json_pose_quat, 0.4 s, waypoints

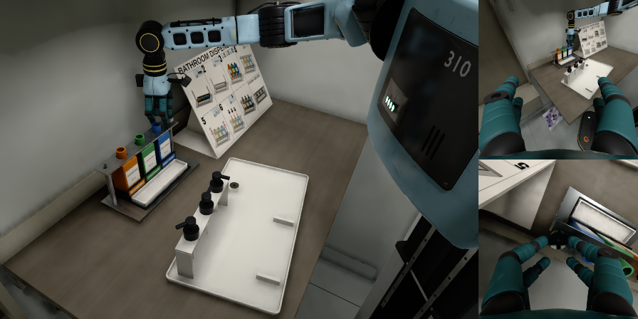R 513 -476 1011, -1 0 -100, 10 100 -1, 26, tips 19 -22 131, 19 21 130, -19 21 130, -19 -21 130. L 326 283 1238, 37 -85 -37, -92 -37 -8, 112, tips 19 66 131, 19 -66 131, -19 -66 131, -19 66 131. Base. Camera 374 332 1506, -9 -77 -63, -100 7 5
{"right": {"position": [0.513, -0.476, 1.011], "rotation": [0.004, -0.048, -0.999, 0.003], "gripper": 0.026, "thumb": [0.019, -0.022, 0.131], "index": [0.019, 0.021, 0.130], "middle": [-0.019, 0.021, 0.130], "ring": [-0.019, -0.021, 0.130]}, "left": {"position": [0.326, 0.283, 1.238], "rotation": [0.288, 0.672, -0.481, 0.484], "gripper": 0.112, "thumb": [0.019, 0.066, 0.131], "index": [0.019, -0.066, 0.131], "middle": [-0.019, -0.066, 0.131], "ring": [-0.019, 0.066, 0.131]}, "base": [0.000, 0.000, 0.000]}

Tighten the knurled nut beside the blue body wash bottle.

{"right": {"position": [0.513, -0.477, 1.011], "rotation": [0.003, -0.048, -0.999, 0.003], "gripper": 0.003, "thumb": [0.019, 0.008, 0.115], "index": [0.019, -0.021, 0.104], "middle": [-0.019, -0.021, 0.105], "ring": [-0.019, 0.020, 0.106]}}
